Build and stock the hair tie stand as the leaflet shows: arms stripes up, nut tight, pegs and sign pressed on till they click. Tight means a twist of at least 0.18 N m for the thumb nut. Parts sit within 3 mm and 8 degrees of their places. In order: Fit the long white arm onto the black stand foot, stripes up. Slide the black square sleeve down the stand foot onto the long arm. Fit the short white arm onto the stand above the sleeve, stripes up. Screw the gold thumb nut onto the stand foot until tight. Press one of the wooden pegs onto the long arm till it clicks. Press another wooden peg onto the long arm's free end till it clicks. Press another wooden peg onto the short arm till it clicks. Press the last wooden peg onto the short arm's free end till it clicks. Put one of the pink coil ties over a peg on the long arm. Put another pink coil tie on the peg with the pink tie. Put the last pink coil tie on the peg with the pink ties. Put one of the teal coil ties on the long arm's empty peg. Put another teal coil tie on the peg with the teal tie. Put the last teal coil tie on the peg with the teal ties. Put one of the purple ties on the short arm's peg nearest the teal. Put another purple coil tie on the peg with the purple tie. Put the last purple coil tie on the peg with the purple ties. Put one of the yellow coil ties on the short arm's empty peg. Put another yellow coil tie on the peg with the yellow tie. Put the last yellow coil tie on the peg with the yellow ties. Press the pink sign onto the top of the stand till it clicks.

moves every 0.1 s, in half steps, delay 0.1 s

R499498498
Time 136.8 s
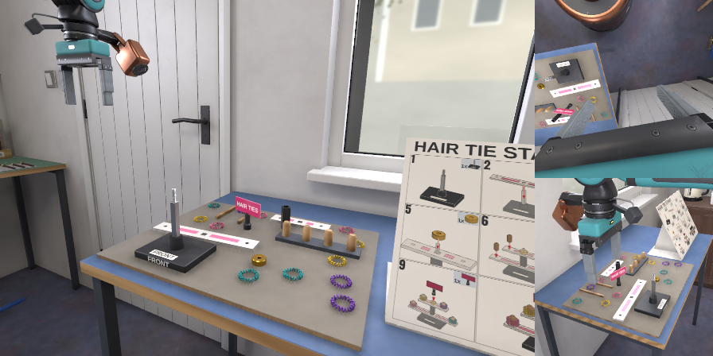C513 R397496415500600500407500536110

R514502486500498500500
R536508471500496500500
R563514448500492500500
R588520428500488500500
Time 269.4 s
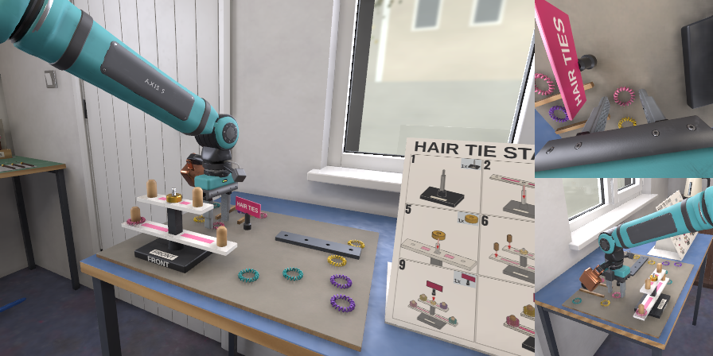C513 R470568417499600500448500414052

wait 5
R497496499
hold
hold
R497498499501500497481
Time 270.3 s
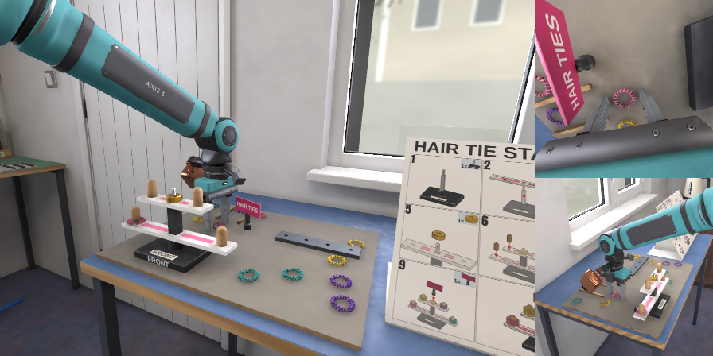C513 R470569417499600500448500414052

hold
hold
R497496499500500500500
R496484498
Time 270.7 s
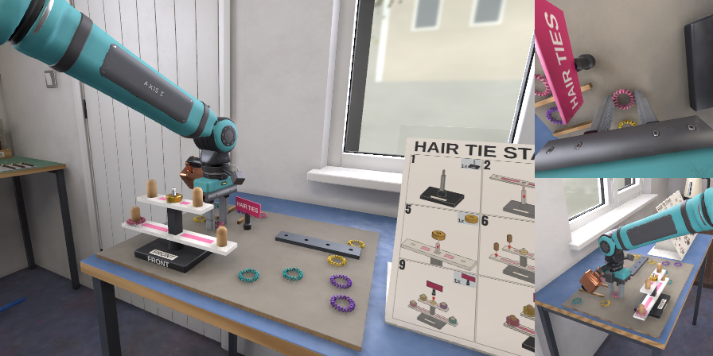C513 R470569417500600500448500414037

R495460496
R489428493500502500500
R478398487500504500500
R464380479500506500500
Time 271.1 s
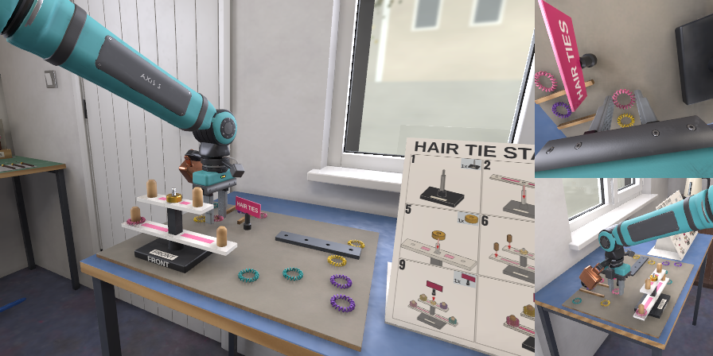C513 R469563416500600500448500415037

R451374469500508500500
R438380461500510500500
R426386455500512500500
R415396451500514500500
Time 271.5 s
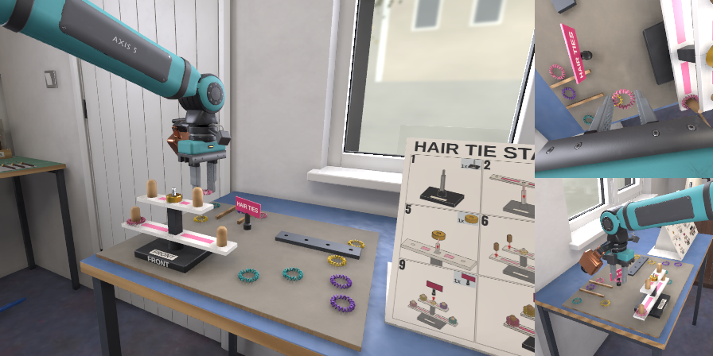C513 R462544412500600500444501417037

R407408445500516500500
R400426438498516501500
R395444436498518501500
R399472439498516501500
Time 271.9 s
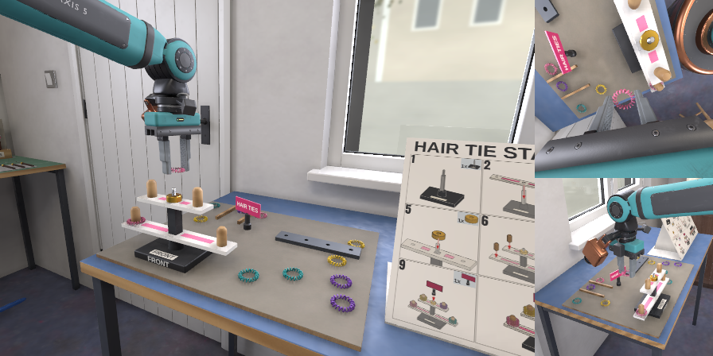C513 R447530403501600500438501422037

R409498445501516502500
R427530455501512502500
R444558464501510501500
R461576476
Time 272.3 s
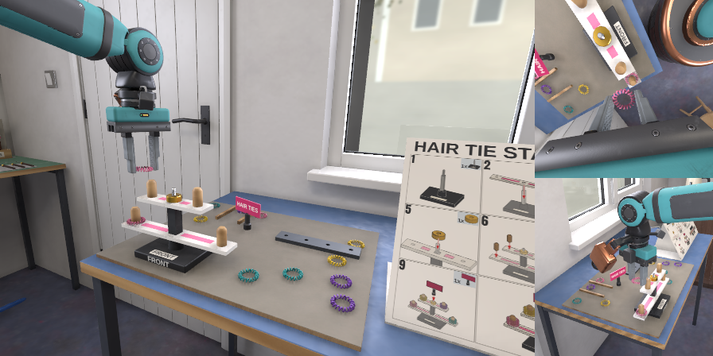C513 R434531395500600500431501427037

R478582485500504500500
R487572493
R493556496
R497538497
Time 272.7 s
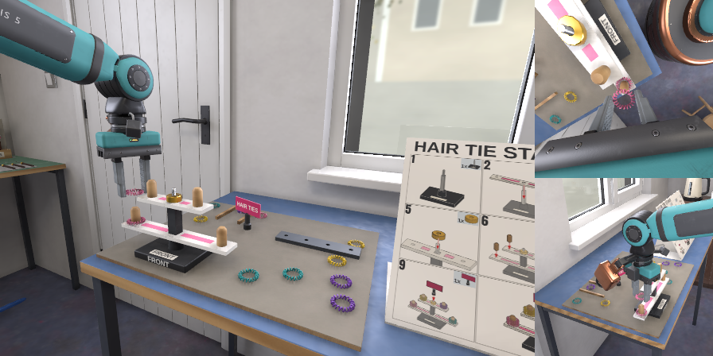C513 R430543393500600500430500429037

hold
hold
hold
hold
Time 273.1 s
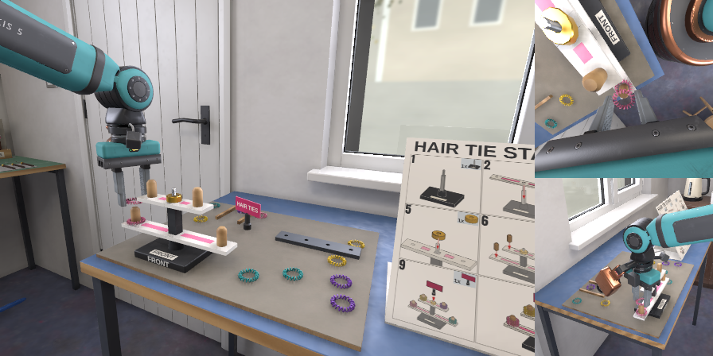C513 R430547393500600500430500429037

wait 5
R501512499
R501526499
R501538499
R500540497
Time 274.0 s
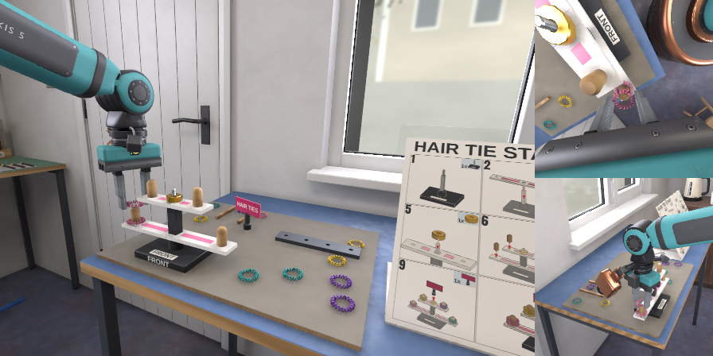C513 R430549393500600500430500429037

R499534499
R500526497
R499516499
hold
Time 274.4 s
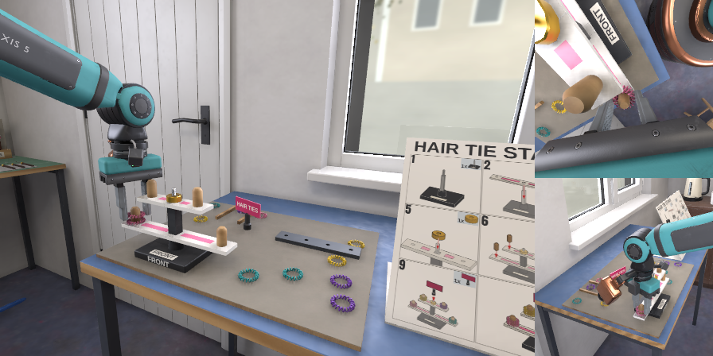C513 R430555393500600500430500429037

hold
hold
hold
R499496499500500500510
R499496499500500500508
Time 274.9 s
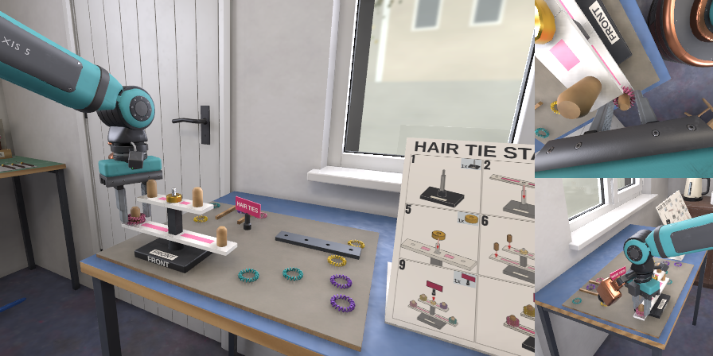C513 R430556393500600500430500429037

hold
hold
R501484499
R501458499
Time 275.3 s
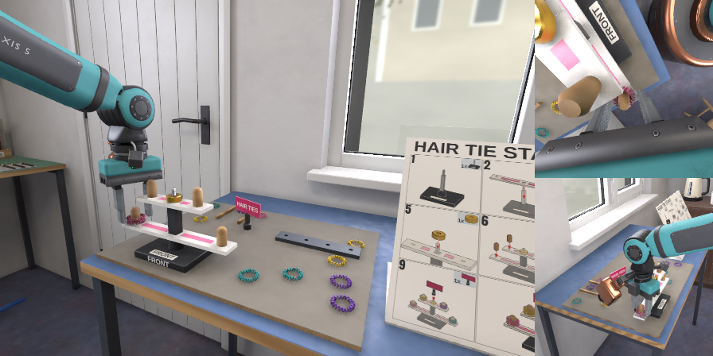C513 R430555393500600500430500429045

R506428503500500500507
R515408510500498500500
R537404523500496500500
R562412540500494500500
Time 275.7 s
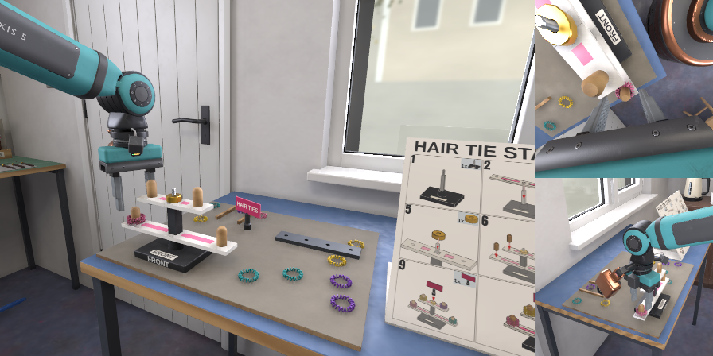C513 R431547393500600500430500429052

R587430555500492500500
R606450568500490500500
R618472576500488500500
R624490579500488500500
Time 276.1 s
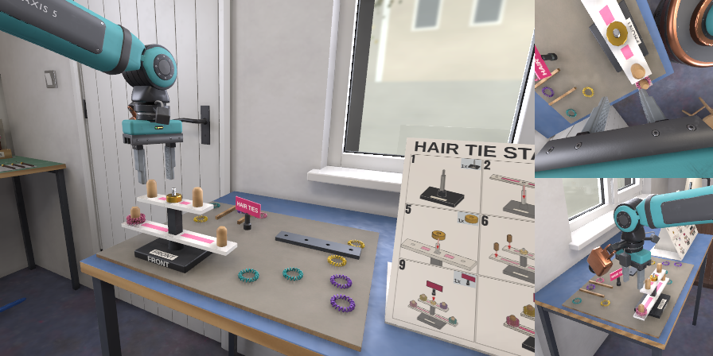C513 R442535401500600501433500426052

R624504580500488500500
R624516581499488498500
R622526581499488498500
R621536580500488497500
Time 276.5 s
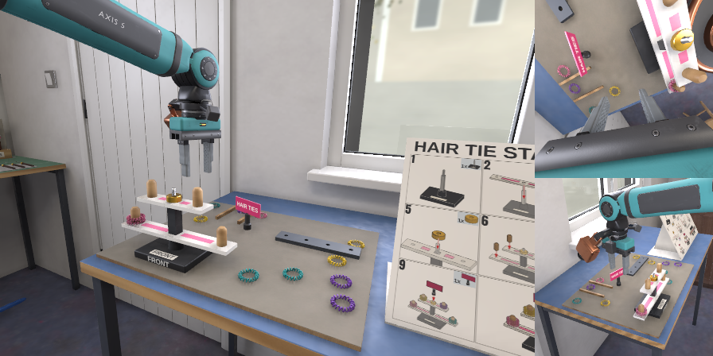C513 R462534413499600500438500422052

R617546577502488499500
R615554574502488499500
R610564571502488499500
R600574567500488497500
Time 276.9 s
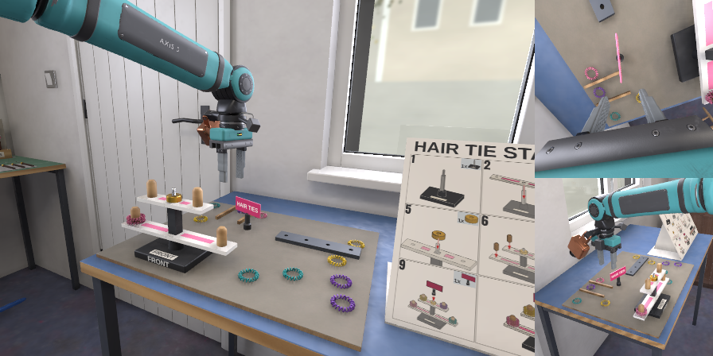C513 R481541426499600500443500418052

R585580554
R562580541499494498500
R539572525
R517558513500498500500
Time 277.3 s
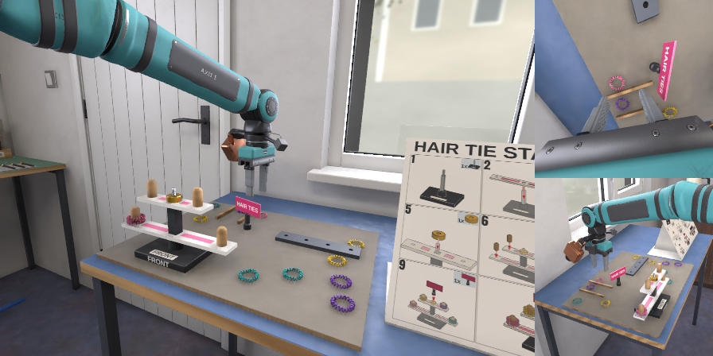C513 R496553435500600500447500415052

R506540506
hold
hold
hold
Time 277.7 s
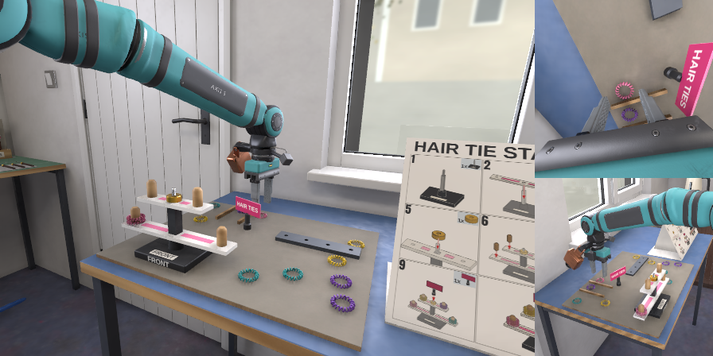C513 R498562437500600500448500415052

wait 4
R496496498
hold
hold
R497496499
hold
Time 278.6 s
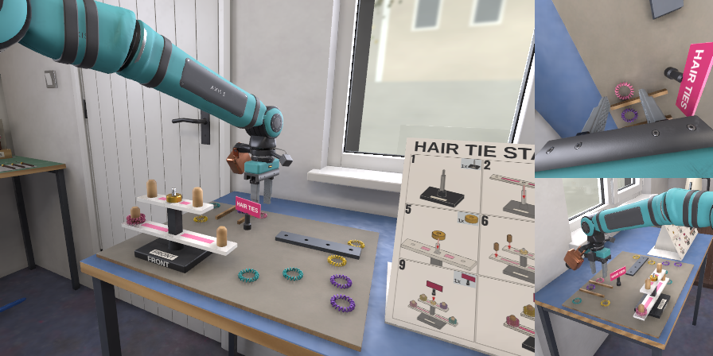C513 R498562437500600500448500414052

hold
R497514499
R496532498
R495542499
R495540499
hold
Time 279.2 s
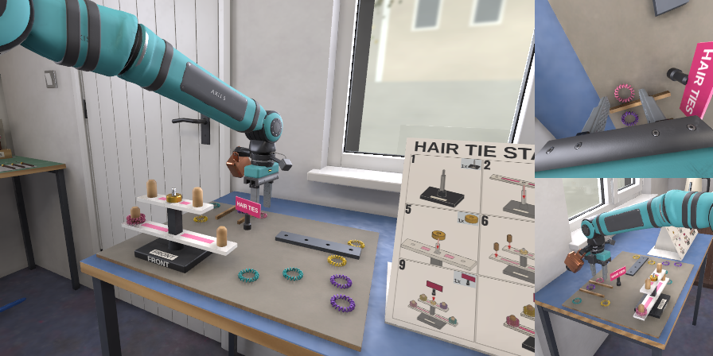C513 R498566437500600500448500414052

R497512499
hold
hold
hold
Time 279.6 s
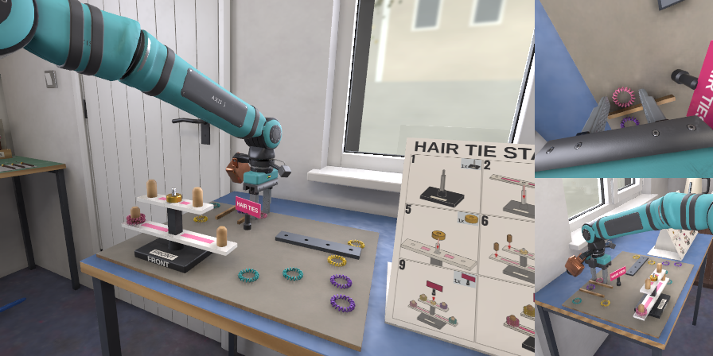C513 R497569437500600500448500414052

hold
R499496498500500500481
hold
hold
R497498499
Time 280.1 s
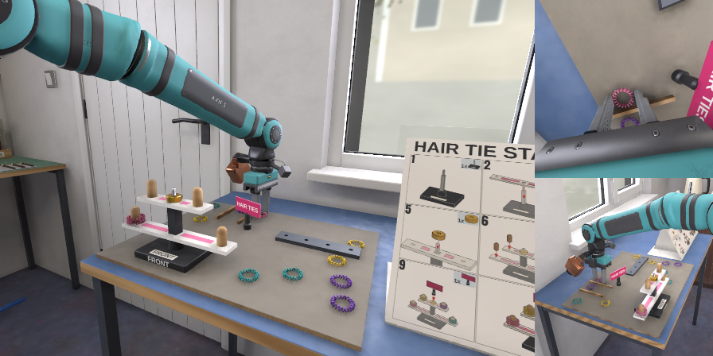C513 R497569437500600500448500414037

R497484499
R495458499
R486426492
R472398482502502499500
R454384470502504499500
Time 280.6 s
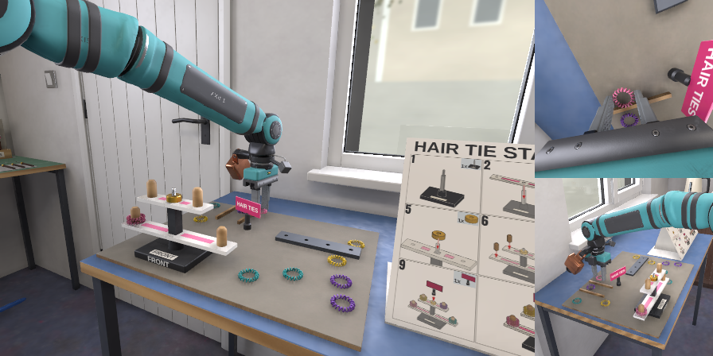C513 R497565437500600500448500414037

R436382457500506500500
R421390448500508500500
R411402440500510500500
R401414435500510500500
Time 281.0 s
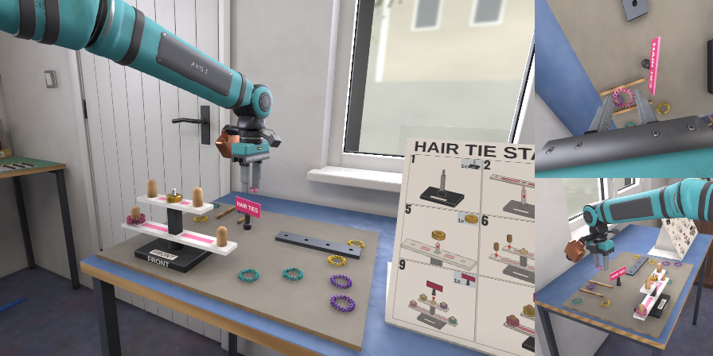C513 R489547432500600500446500416037

R396422430498510501500
R390432427498510501500
R387440425498512501500
R385450425500512500500
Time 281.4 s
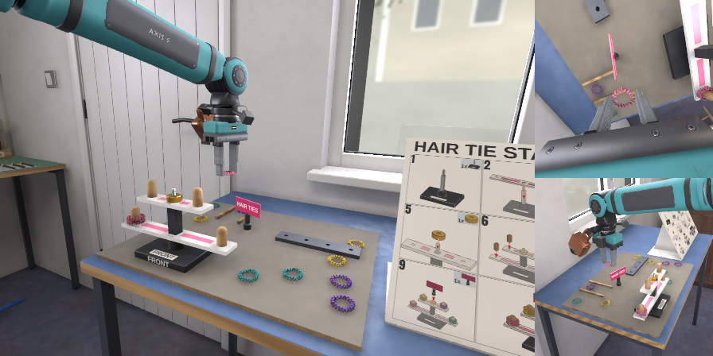C513 R473535421500600500441500419037

R383458423500512500500
R380470420500512500500
R380482419501512502500
R381500422500512503500
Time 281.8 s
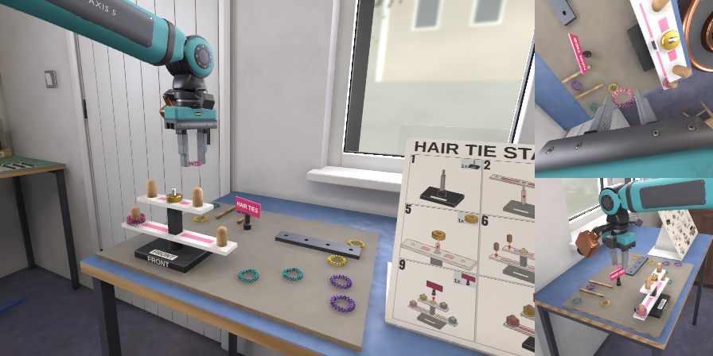C513 R455528409501600500436501423037

R385518424500510503500
R399540434499510501500
R420560445500508500500
R443574463
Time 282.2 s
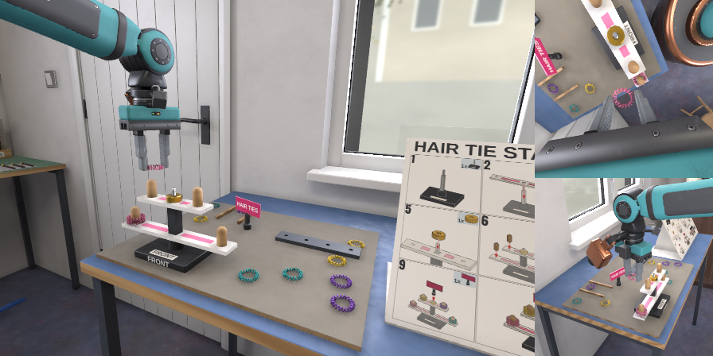C513 R437530398500600500432500427037

R465580475
R482572487
R492558494
R497538497
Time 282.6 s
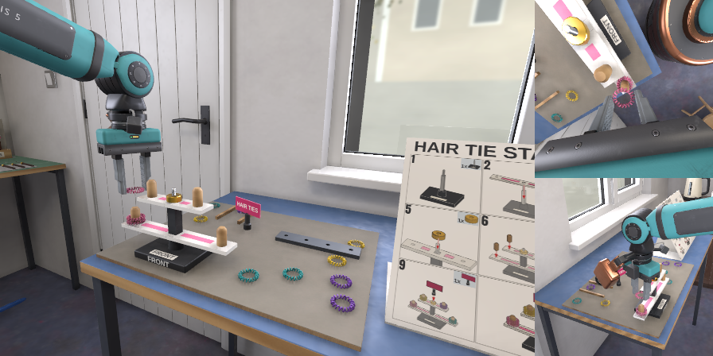C513 R430542393500600500430500429037

hold
hold
hold
hold
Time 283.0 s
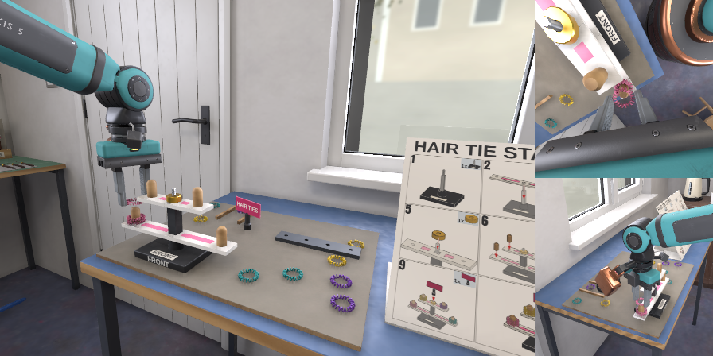C513 R430547393500600500430500429037

hold
hold
R500500497
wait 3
R499514499
R500530500
